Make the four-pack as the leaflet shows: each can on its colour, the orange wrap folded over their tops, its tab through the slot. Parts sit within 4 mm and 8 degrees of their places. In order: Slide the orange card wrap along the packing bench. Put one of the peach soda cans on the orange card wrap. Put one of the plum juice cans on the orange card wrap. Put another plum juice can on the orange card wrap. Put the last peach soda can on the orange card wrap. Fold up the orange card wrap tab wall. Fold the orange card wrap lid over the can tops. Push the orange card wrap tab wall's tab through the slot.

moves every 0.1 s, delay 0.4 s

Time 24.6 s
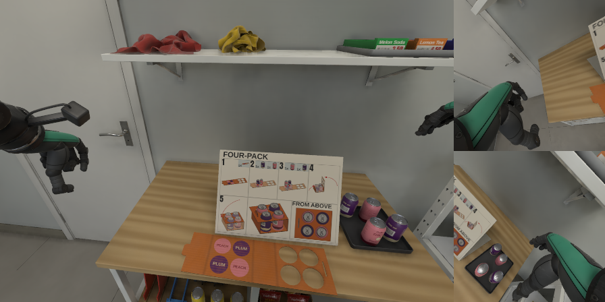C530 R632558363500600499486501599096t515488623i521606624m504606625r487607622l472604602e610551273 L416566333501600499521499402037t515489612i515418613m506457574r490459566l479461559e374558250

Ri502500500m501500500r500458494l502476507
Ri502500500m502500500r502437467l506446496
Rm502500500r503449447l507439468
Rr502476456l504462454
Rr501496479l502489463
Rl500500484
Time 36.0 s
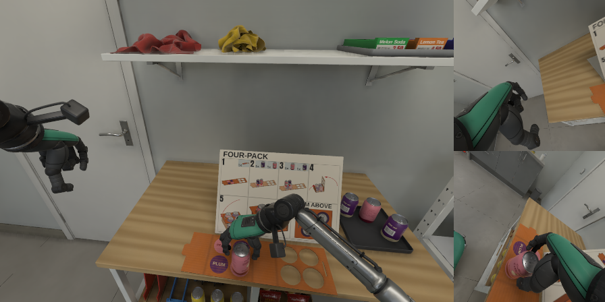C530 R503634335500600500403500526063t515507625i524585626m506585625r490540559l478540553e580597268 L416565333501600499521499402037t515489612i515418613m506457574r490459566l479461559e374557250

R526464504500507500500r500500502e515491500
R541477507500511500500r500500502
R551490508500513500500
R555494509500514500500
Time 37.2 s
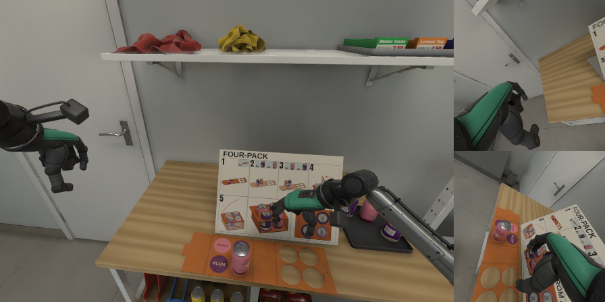C530 R541614342500600501418499557070t515504625i524590626m507589625r490540566l479539560e600587258 L416565333501600499521499402037t515489612i515418613m506457574r490459566l479461559e374557250

R553501510500519500500
R553501511500519500500
R553501511500519499500
R553501512500519499500
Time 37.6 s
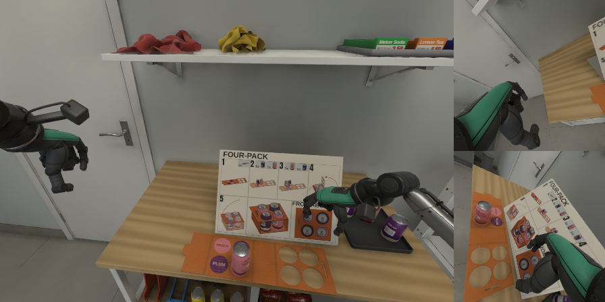C530 R561614346499600500433499574070t515504625i524590626m507589625r490540566l479539560e604584252 L416565333501600499521499402037t515489612i515418613m506457574r490459566l479461559e374557250

R548502517500519500500
R540504525500519500500
R529506535500519499500
R518508545500519499500
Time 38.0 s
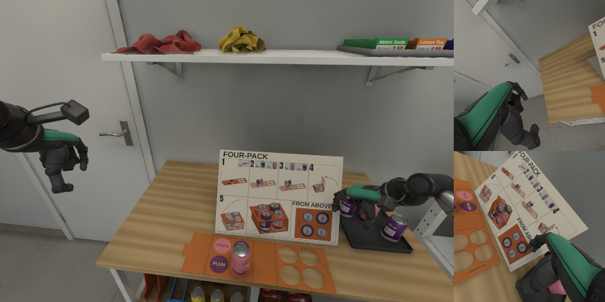C530 R586615351499600500459500591070t515504625i524590626m507589625r490540566l479539560e607582248 L416565333501600499521499402037t515489612i515418613m506457574r490459566l479461559e374557250

R511509551501519499500
R507509552501518499500
R505507545501515499500
R503505535501511499500
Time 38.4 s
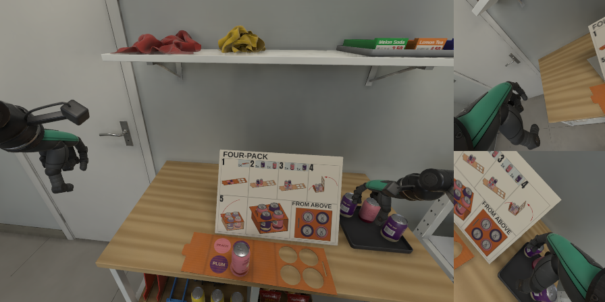C530 R603617361499600500485500599070t515504625i524590626m507589625r490540566l479539560e606581255 L416565333501600499521499402037t515489612i515418613m506457574r490459566l479461559e374557250

R501503522501507499500
R499501510
R499499503
R499499500500500500500
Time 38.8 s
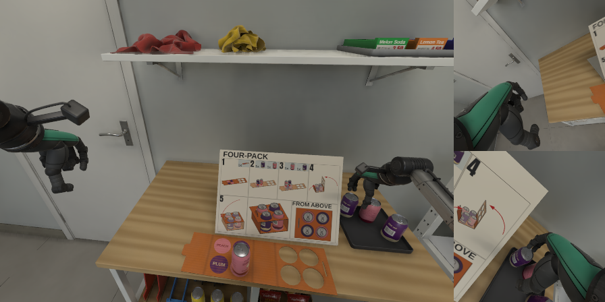C530 R607620379499600499508501600070t515504625i524590626m507589625r490540566l479539560e596579274 L416565333500600499521499402037t515489612i515418613m506457574r490459566l479461559e374557250

hold
hold
hold
R503508504
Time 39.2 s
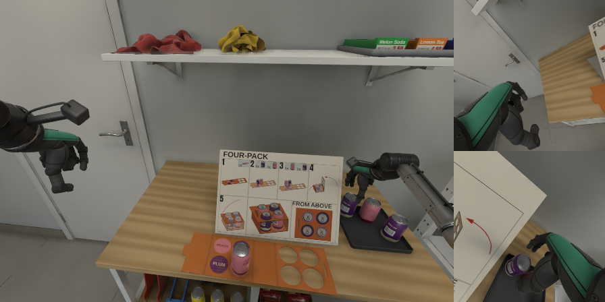C530 R608621387500600500516500599070t515504625i524590626m507589625r490540566l479539560e592578279 L416565333501600499521499402037t515489612i515418613m506457574r490459566l479461559e374557250

R506516507t500505500i500498500m500497500l500500499
R506522506t500502500m500498500l501500500
R504524504t500502500i500499500
R501522501t500508500i500495500m500495500r500500499l500500499
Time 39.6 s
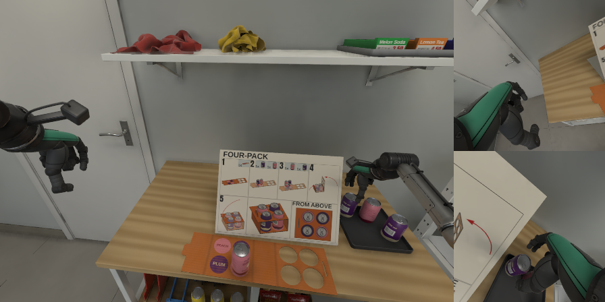C530 R608621387500600500516500599070t515504625i524590626m507589625r490540566l479539560e592578280 L416565333501600499521499402037t515489612i515418613m506457574r490459566l479461559e374557250

R500517500t499504500r500501500l500499500
R500510500t499504500m500495500
Rt500503500i500495500m500495500r500500501l500500501
Ri500495500m500495500
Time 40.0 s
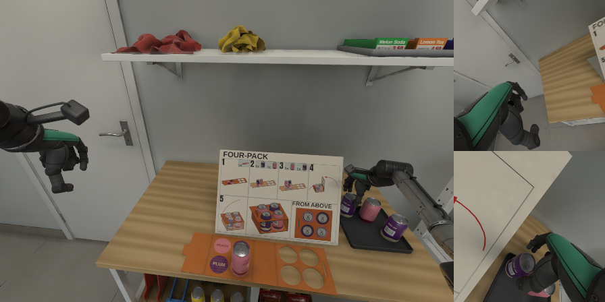C530 R610631389500600500516500599065t516507625i524588626m506587625r490540566l479539560e589577283 L416565333501600499521499402037t515489612i515418613m506457574r490459566l479461559e374557250

Rt500503500i500495500m500495500
Rt500504500i500495500m500501500
Rt500499500i500495500
Rt500500499i500499500m500499500
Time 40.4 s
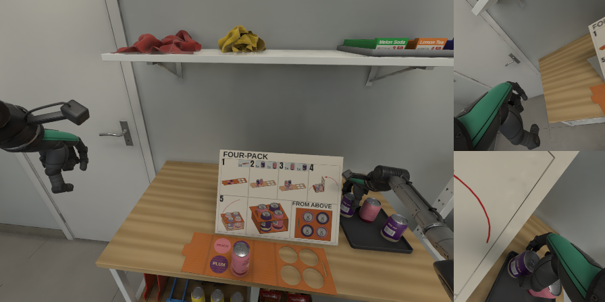C530 R610634390500600500516500599053t515513625i524582626m506581625r490540566l479539560e587578284 L416565333501600499521499402037t515489612i515418613m506457574r490459566l479461559e374557250

Rt500508499i500496499m500494499r500500499l500500499
Rt501517498i499493499m500490498r500500497l501500497
Rt502522497i499491499m500490498
Ri499491499r500500497l501501497
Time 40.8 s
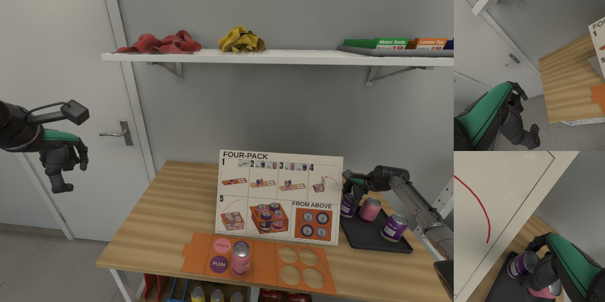C530 R610634389500600500516500599050t515513625i524577626m506581626r490540566l479539560e587578284 L416565333501600499521499402037t515489612i515418613m506457574r490459566l479461559e374557250

Rt501521496i499489498m499489497r500500497l501500497
R500497500r500500497
R500486500m500488497r500500497l500500498
R500471500
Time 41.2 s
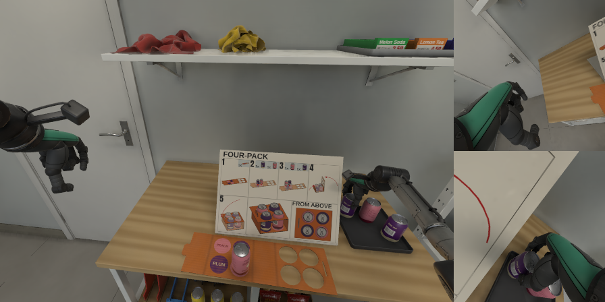C530 R610634389500600500516500599046t515516624i524577625m507578625r490540564l479539557e587578284 L416565333501600499521499402037t515489612i515418613m506457574r490459566l479461559e374557250

R500456500r500501497l500500498
R499448498
R497445492r500501498l500501498
R494447484500500500500
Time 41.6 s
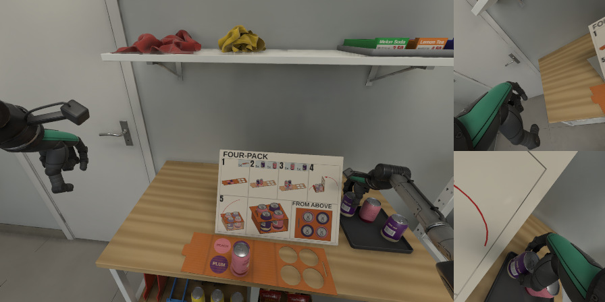C530 R610631389500600500516500599046t515516624i524576625m506578625r490540560l479540554e588577283 L416565333501600499521499402037t515489612i515418613m506457574r490459566l479461559e374557250

R490455473r499501499
R487462464
R481471458500499500500r499501499l500501499
R474478458500498500500
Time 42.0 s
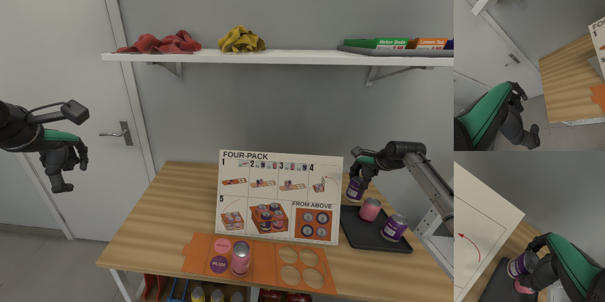C530 R609611387500600500516500599046t515515624i524576625m507577625r491541558l479540552e593575281 L416565333501600499521499402037t515489612i515418613m506457574r490459566l479461559e374557250

R463488464499496500500
R455496472499495501500
R449502479499495501500
R447505482499494501500
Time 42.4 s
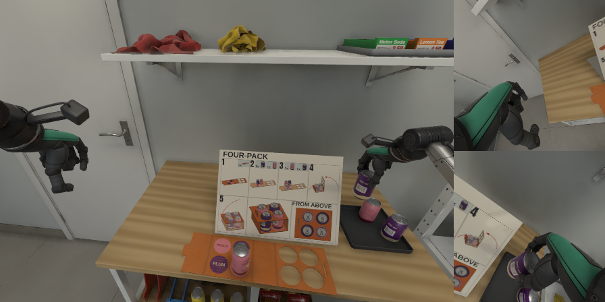C530 R604597375501600501516499599046t515515624i524576625m507577625r490542557l478541552e601576270 L416565333501600499521499402037t515489612i515418613m506457574r490459566l479461559e374557250

R447506483499494500500
R448506483499494500500
R448505483499494500500
R447505484500493501500
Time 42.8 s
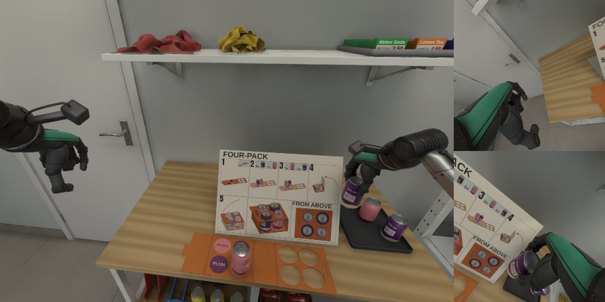C530 R584595362501600501510499600046t515515624i524576625m507577625r490542556l478542551e604579262 L416565333501600499521499402037t515489612i515418613m506457574r490459566l479461559e374557250

R447505484500494501500
R447505484500494501500
R448505483499494500500
R448505484499494500500
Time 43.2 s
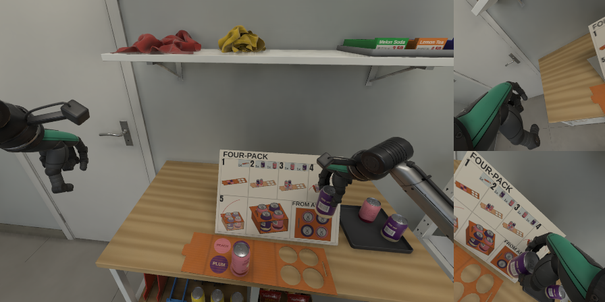C530 R565597355501600500502500600046t515515624i524576625m507577625r490542556l478542551e600584262 L416565333501600499521499402037t515489612i515418613m506457574r490459566l479461559e374557250

R448505486500493500500
R447506487500493501500
R446507489500492501500
R446507492500492501500
